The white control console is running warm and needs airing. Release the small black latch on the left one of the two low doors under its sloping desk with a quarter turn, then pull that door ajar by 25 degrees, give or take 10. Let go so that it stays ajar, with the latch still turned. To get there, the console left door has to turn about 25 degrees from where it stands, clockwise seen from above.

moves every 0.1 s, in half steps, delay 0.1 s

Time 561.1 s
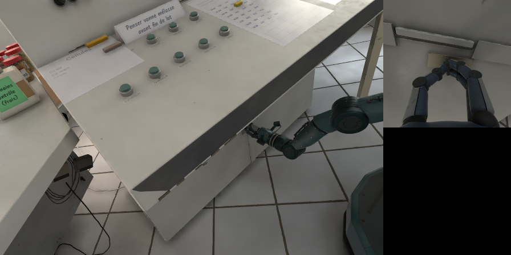C538 R520671445437500578512599510000t500494621i510507623m490508623e590627386

R502500499477500527500
R502500499490500514500
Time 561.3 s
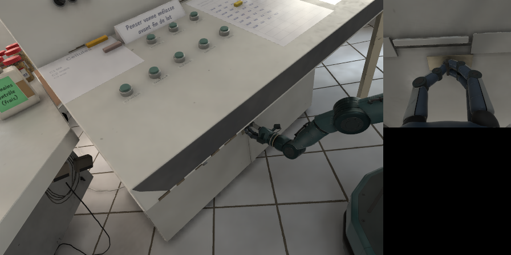C538 R520671445437500578500600500000t500494621i510507623m490508623e591628386

hold
R500500500500500500500
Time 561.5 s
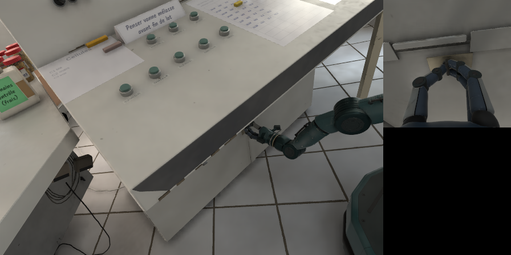C538 R520671445437500578494600496000t500494621i510507623m490508623e591628386

hold
R501500497
R506500494501502497500
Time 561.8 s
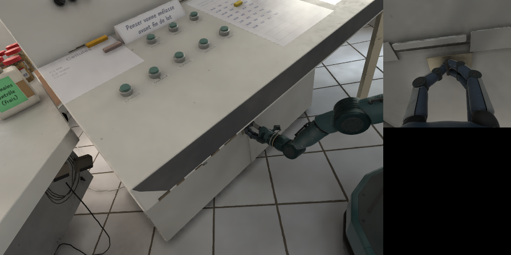C538 R520671445437500578494600495000t500494621i510507623m490508623e591628386

R510500486503504497500
R519500475503506497500
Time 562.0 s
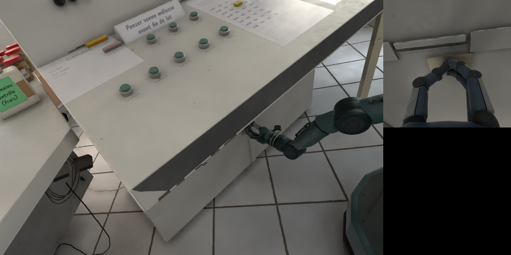C538 R520671444438500578495600496000t500494621i510507623m490508623e591628385

R526500459502508499500
R536500444500514500500
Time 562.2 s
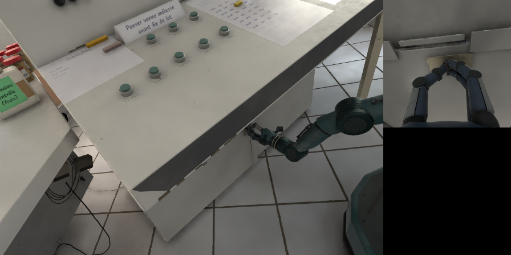C538 R523671441440500580496600497000t500494622i510507623m490508623e591627384

R542500431500516500500
R545500420502518499500e502490438
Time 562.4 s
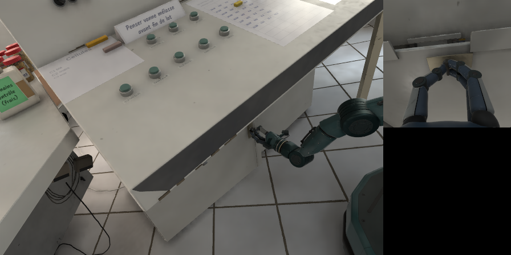C538 R527671434444500583495600497000t500494621i510507623m490508623e591625380

R544500411502520499500e498494431
R543500408500522500500e495490428
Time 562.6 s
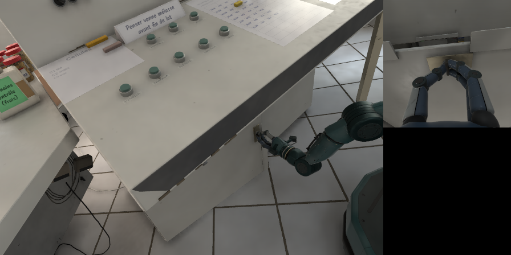C538 R531671428449500586495600497000t500494622i510507623m490508623e592623373

R538500407500522500500
R535500408502520499500
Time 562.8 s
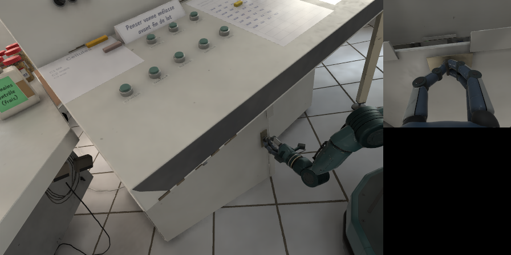C538 R536671416457500590494600497000t500494622i510507623m490508623e591622365

R530500412501518497500
R524500420501518497500
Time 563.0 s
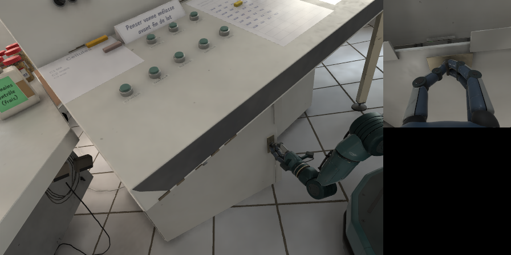C538 R539671408462500593494600498000t500494622i510507623m490508623e590622358

R517500431500516500500
R513500443500512500500
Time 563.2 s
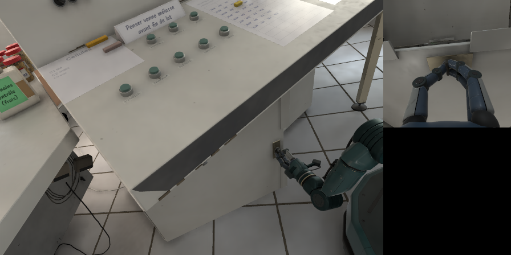C538 R542671400469500595495600498000t500494622i510507623m490508623e590622352

R509500457500508500500
R505500471502506499500
